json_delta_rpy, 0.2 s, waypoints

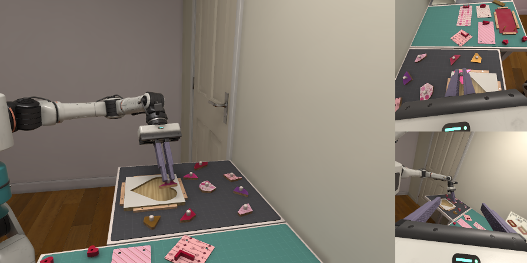R 403 -157 319, 30 95 -7, 92 -27 27, 128. L 565 350 85, 50 -37 -78, -59 -81 0, 11. Base. Camera 974 -218 435, -46 84 -28, 87 49 3

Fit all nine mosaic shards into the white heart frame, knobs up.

{"right": {"position": {"x": -0.4, "y": 0.2, "z": -0.5}}, "left": {"position": {"x": -19.3, "y": -1.4, "z": -2.0}, "rotation": {"roll": 0.0, "pitch": 0.0, "yaw": -9.5}, "grip": 0.00}, "base": {"forward": -0.3, "left": 0.0, "turn_left": 0.0}}
